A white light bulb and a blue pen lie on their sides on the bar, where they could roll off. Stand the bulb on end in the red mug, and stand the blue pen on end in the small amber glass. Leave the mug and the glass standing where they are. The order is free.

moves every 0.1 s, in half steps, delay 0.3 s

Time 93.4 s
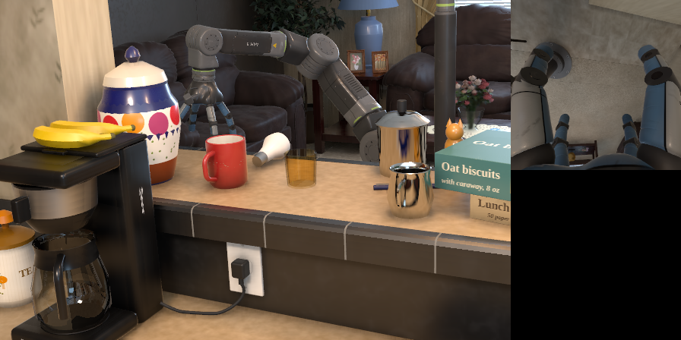C516 R460614749491600503459493591150t500414647i586500647m500586647r414500647e540574796

hold
R501498498499504502500t500506500i494500500m500494500r506500500
R503494497499508504500t500512500i489500500m500489500r511500500
R508486488500518506500t500511500i489500500m500489500r511500500
R513478479499528510500t500509499i490500499m500490499r510500499
R521470467496536513500t500506500i489500500m500489500r511500500
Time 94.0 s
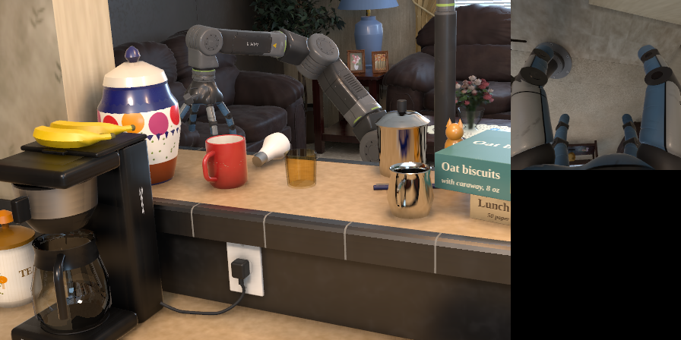C516 R460614749491600503459493591150t500415647i584500647m500584647r416500647e540574796

R527466460495542517500t500505500i489500500m500489500r511500500
R531464453492544519500t500505500i495500500m500495500r505500500
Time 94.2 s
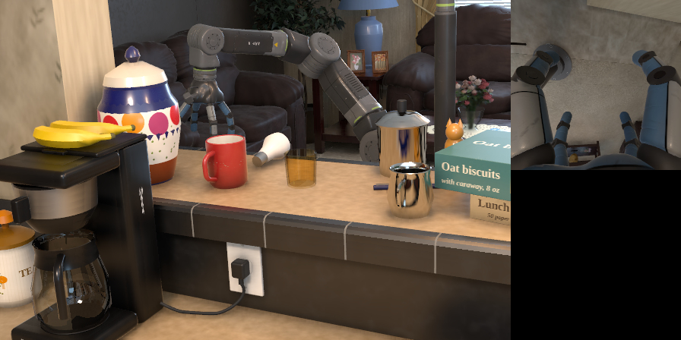C516 R460613748489599503465493593133t500426647i574500647m500574647r426500647e542572795

R533466445490544518500t500507500i496500500m500496500r504500500
R536466442488542517500t500508500i496500500m500496500r504500500
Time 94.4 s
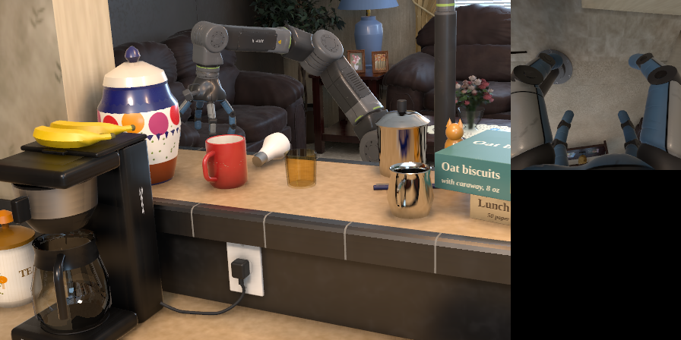C516 R461611746486599504473492596125t500429647i570500647m500570647r430500647e543571795

R538466438487542517500t500498500i495500500m500495500r505500500
R538464438485542516500t500503501i487500500m500487500r513500500e554466466
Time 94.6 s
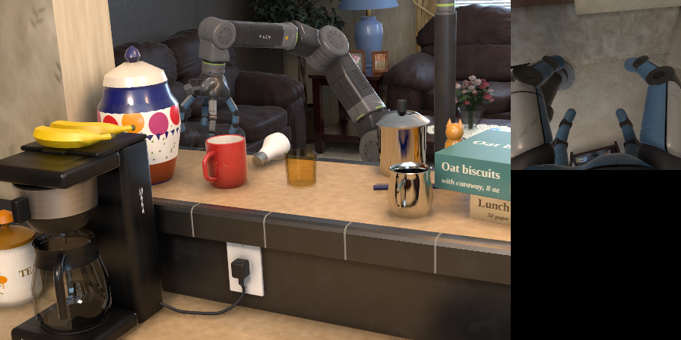C516 R465607741480598504489494599115t500433647i564500647m500564647r436500647e550566792

R538466436483542516500t500501500i499500500m500499500r501500500
R541466435480540517500t500505500i496500500m500496500r504500500
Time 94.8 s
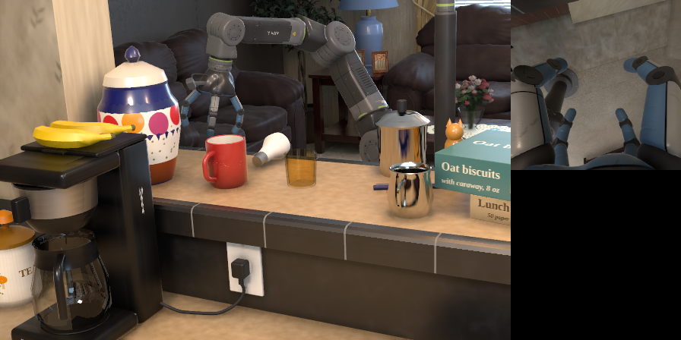C516 R467605738476597504499496600110t500437647i563500647m500563647r437500647e552564791

R541468433480540517500i505500500m500505500r495500500
R541468433478540516500
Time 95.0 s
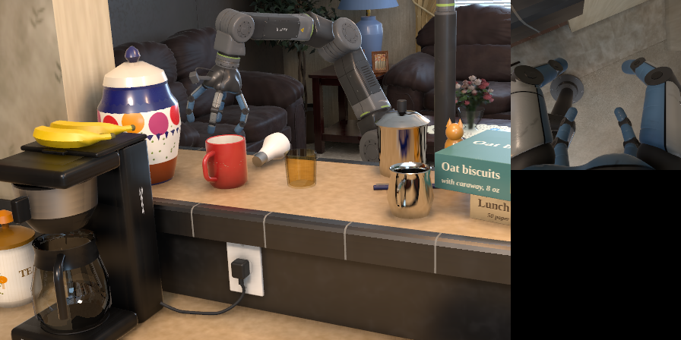C516 R470602732472596503512501599107t500435647i558500647m500558647r442500647e556562788

R539468433477538514500
R541468433475538513500
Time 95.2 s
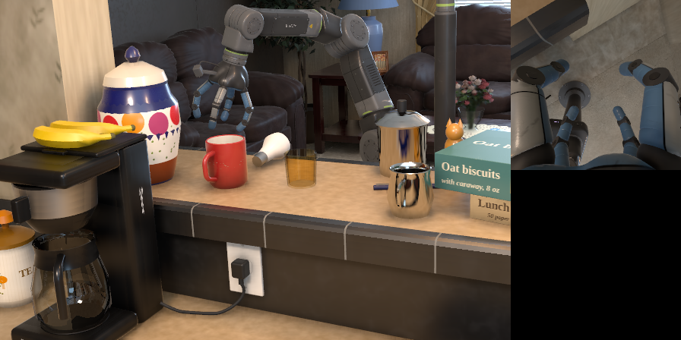C516 R473599727467595501524507597102t500439647i557500647m500557647r443500647e561559785

R541470433473536513500
R541472433471536512500
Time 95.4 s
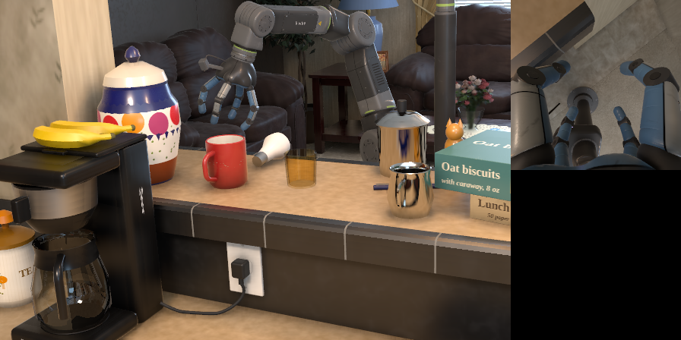C516 R477596720462592499537516591103t500440647i559500647m500559647r441500647e566557782

R539472433471536512500
R539472433470536510500
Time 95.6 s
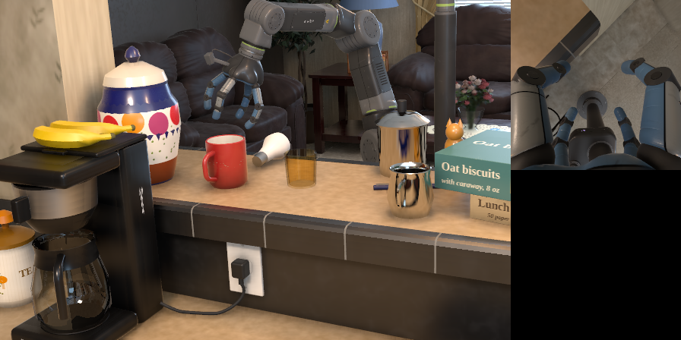C516 R480594715459591498544522587103t500440647i560500647m500560647r440500647e567556782

R539474433468534509500
R539476434466534508500
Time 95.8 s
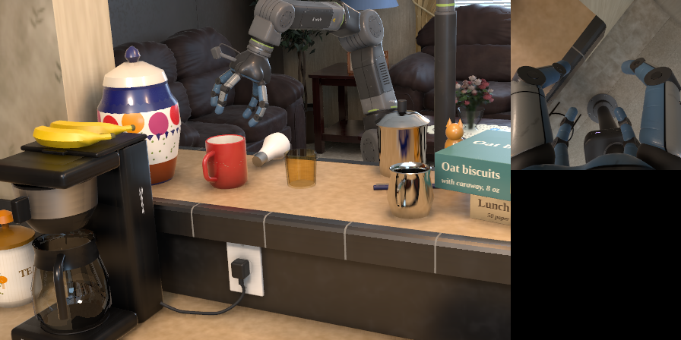C516 R484591708454589494554533577103t500440647i560500647m500560647r440500647e570555780

R539476434466532508500
R538476436465532506500
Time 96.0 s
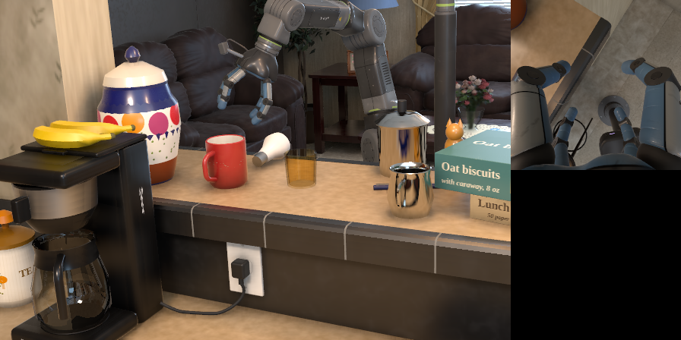C516 R487589704451587492559540570103t500440647i560500647m500560647r440500647e571555779

R536478438463530504500
R536480438463530504500e502498492
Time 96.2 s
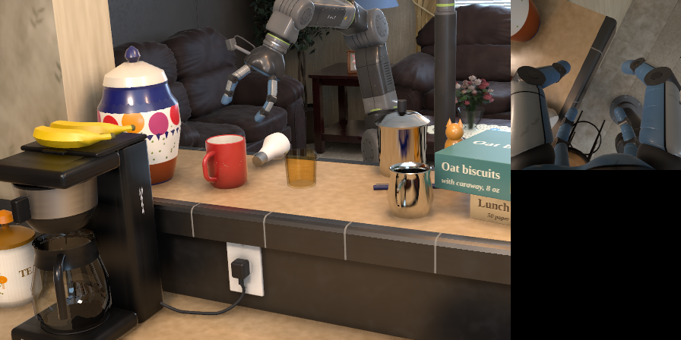C516 R490586698448585489565548560103t500440647i560500647m500560647r440500647e573555779

R534482437463528504500
R533484439462528501500
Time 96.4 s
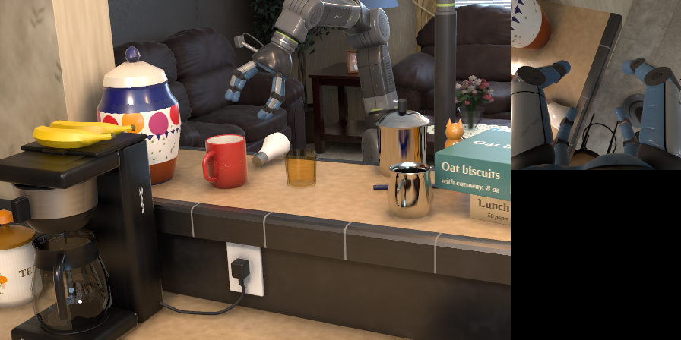C516 R494584691444582485570556545103t500440647i560500647m500560647r440500647e574554777

R533486441460526500500
R530490444459526498500
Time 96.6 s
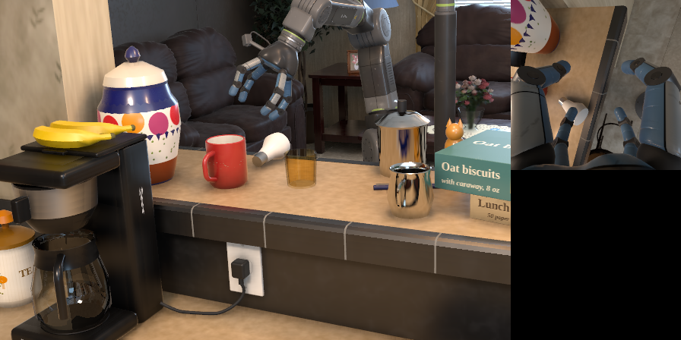C516 R496582687443580482572560535103t500440647i560500647m500560647r440500647e574554777

R530492444459526498500
R528498444461524497500
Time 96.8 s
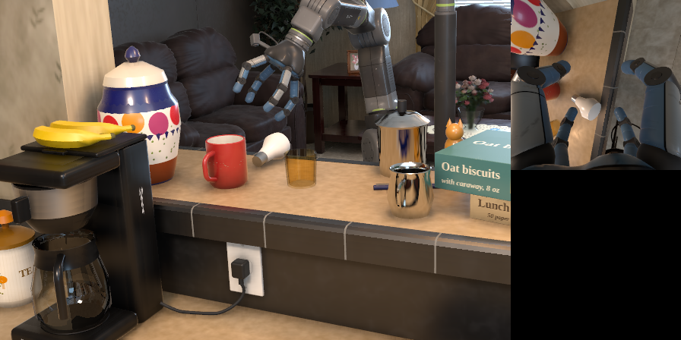C516 R499581681440577478574563522103t500440647i560500647m500560647r440500647e575554776

R526506441463520497500
R521512446472516496500
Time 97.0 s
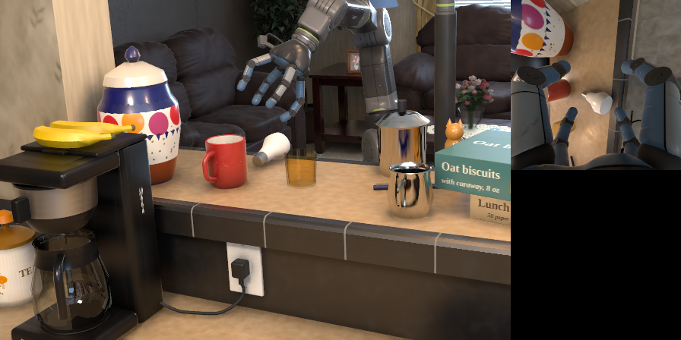C516 R502580676439575473575565509103t500440647i560500647m500560647r440500647e575554775

R513518456480510496500
R509514471
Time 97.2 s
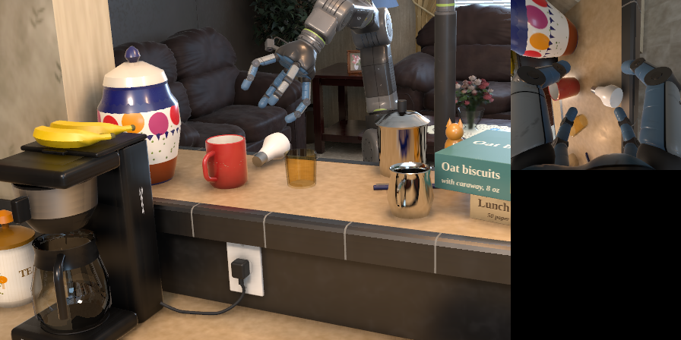C516 R504579671437572470576565495103t500440647i560500647m500560647r440500647e576554774

hold
hold
